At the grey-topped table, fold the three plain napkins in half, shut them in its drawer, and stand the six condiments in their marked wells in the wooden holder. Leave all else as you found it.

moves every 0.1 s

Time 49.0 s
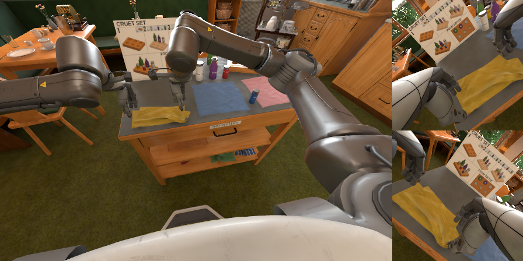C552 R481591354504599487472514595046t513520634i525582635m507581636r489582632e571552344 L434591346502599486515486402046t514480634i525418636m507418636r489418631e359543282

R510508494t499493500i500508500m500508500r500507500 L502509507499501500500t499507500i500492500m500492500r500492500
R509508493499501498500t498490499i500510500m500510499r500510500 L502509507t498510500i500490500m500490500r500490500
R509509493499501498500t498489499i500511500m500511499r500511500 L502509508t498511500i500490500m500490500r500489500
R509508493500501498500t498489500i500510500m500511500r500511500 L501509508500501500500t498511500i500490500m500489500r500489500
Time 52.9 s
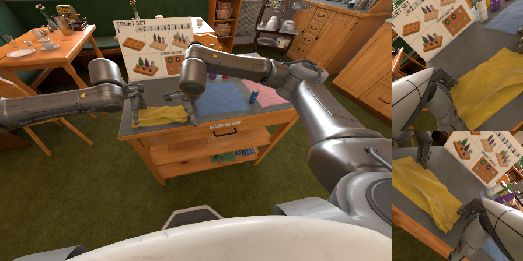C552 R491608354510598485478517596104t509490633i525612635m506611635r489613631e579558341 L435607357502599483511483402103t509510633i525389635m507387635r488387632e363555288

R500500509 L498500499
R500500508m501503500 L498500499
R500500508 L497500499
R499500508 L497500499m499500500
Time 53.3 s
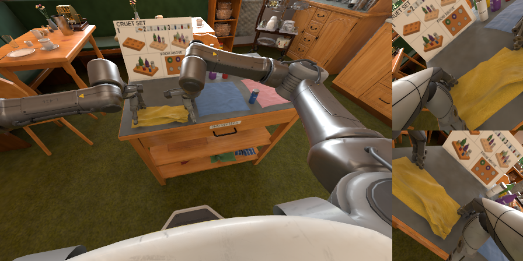C552 R491608357510598485478517596104t509490633i524613635m507612636r489613631e579558341 L434608356502599483511483402103t509510633i525389635m507387636r488387632e362555287

R499500508 L497500499
R500500508i501500500 L497499498m498500500
R500500508m499503499 L497499498
R500500508 L497500498
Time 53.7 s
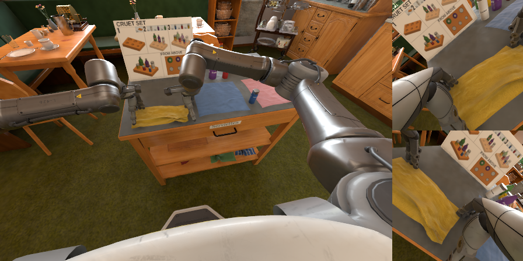C552 R490608361510598485478517596104t509490633i525612635m507612635r489613631e578558342 L432608356502599483511483402103t509510633i525389635m506387635r488387632e362554286

R500500507m499503499 L496500499
R499499507 L495499498
R498499506m500502500 L495499498m499501500
R497499505 L495499498e499495499
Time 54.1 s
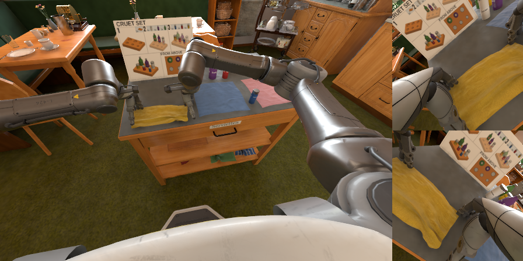C552 R490608364510598485478517596104t509490633i525613635m506614635r489613631e578558342 L430608356502599483511483402103t509510633i525389635m506387635r488387632e360554284

R497499505m500500501 L496499498e499495499
R497499504m500499501 L496499498e498499497
R496500504e493503501 L495500499
R497500503e493504501 L495500499m501500500
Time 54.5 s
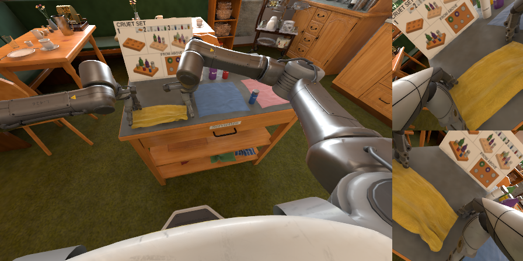C552 R488608366510598485478517596104t509490633i525613635m506614636r489613631e576558342 L428608355502599483511483402103t509510633i525389635m505388635r488387632e359554283

Re496506500
R500500500500500500500 L500499499
Rm501501500
hold
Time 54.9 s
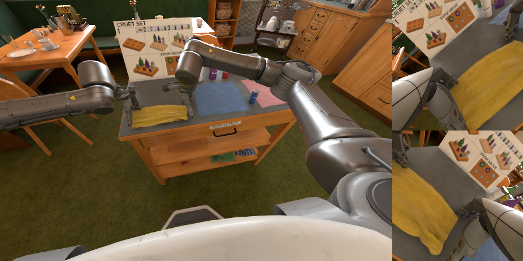C552 R488608367511598485478517596104t509490633i525613635m506612636r489613631e575559342 L428608355502599483511483402103t509510633i525389635m507387635r488387632e359554282

hold
R500494499m501501499 L501494499
R500489499 L501490499
R500487500 L500487500
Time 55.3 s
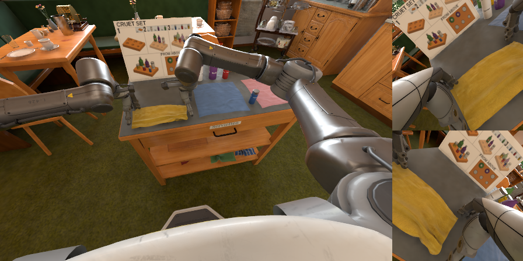C552 R488606367511598485478517596104t509490633i525613635m507613635r489613631e575558342 L428606355502598483511483402103t509510633i525389635m507388635r488387632e359552282

R500488500m500499500 L500488501
R497490502 L500490503
R493492505501500501500 L499492506501500500500
R487493509503500502500 L496492511503500501500
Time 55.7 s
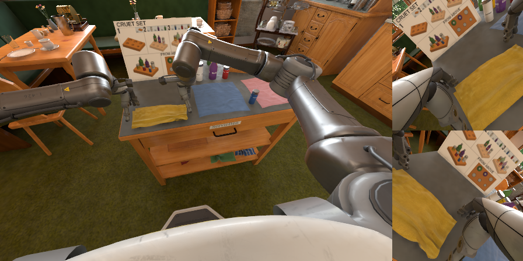C552 R485602368510598486478516596104t509490633i525613635m507612635r489613631e573556343 L427602357502599484511484402103t509510633i525389635m507388635r488387632e359551283

R481492513504500503500 L494493516505500501500
R475493517505501504500 L492493522506500501500
R471494521506501505500 L491494526507500501500
R467496524507500505500 L489495530508500501500
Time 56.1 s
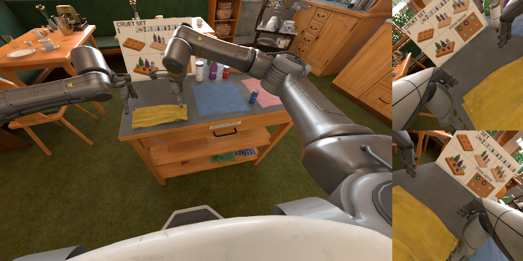C552 R474600377504600492478509597104t509490633i525613635m507612635r489613631e566555344 L423600367501600492512492401103t509510633i525389635m507388635r488387632e360551284

R466497524508500505500 L490496530508500501500e505504507
R477498515 L493498519
L498498507503500500500
R501498500
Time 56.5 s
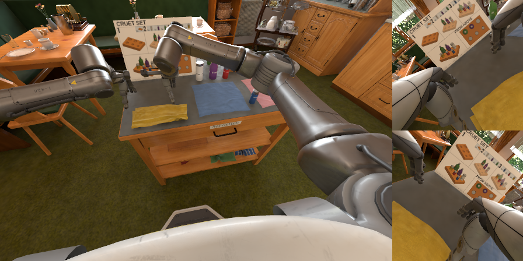C552 R466599382501600498478503597104t509490633i525613635m507612635r489613631e558554344 L421599374500600498512498401103t509510633i525389635m507388635r488387632e361551285

R502498499501500501500
hold
hold
B500498500
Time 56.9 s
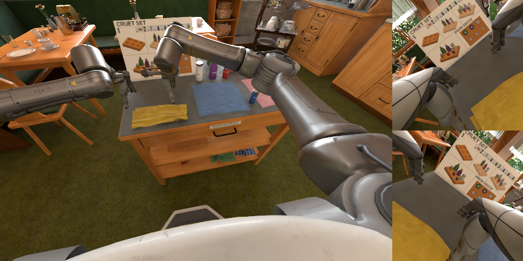C552 R466599382501600498478502597104t509490633i525613635m507612635r489613631e558554345 L421599374500600498512498401103t509510633i525389635m507388635r488387632e361552285

B500490500
B500479500
B500467500
B500457499
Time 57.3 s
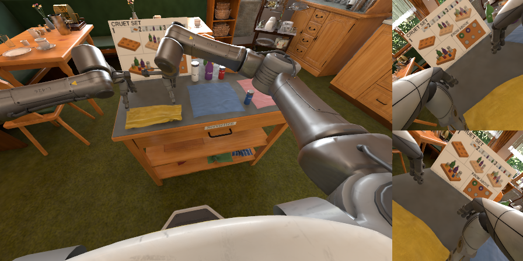C552 R467599382501600498478502597104t509490633i525613635m507612635r489613631e558554344 L422599375501600498512498401103t509510633i525389635m507388635r488387632e360552285

B500448499
B500440500
B500435500
B500431500
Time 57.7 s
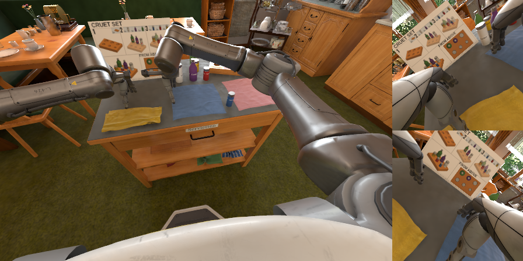C552 R467599382501600498478502597104t509490633i525613635m507612635r489613631e556554344 L421599374500600498512498401103t509510633i525389635m507388635r488387632e358552285

B500430499
B500429499
B500432499
B500436500
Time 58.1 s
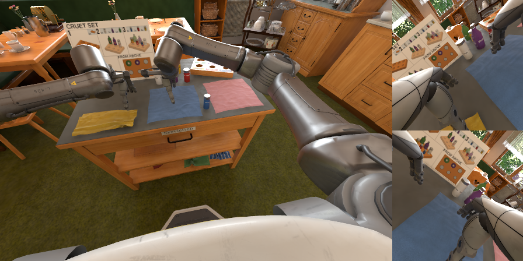C552 R466599382501600498478502597104t509490633i525613635m507612635r489613631e555554344 L421599374500600498512498401103t509510633i525389635m507388635r488387632e357552284

B500443500
B500450500
B500459499
B500470499
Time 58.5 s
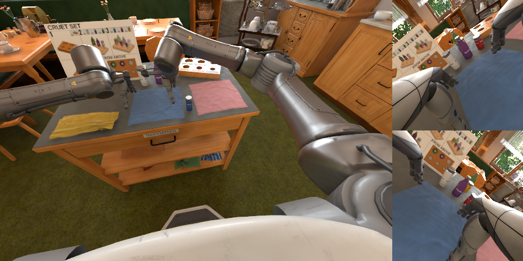C552 R466599382500600498478502597104t509490633i525613635m507612635r489613631e556554344 L421599374500600498512498401103t509510633i525389635m507388635r488387632e359552284

B500482500
hold
hold
hold
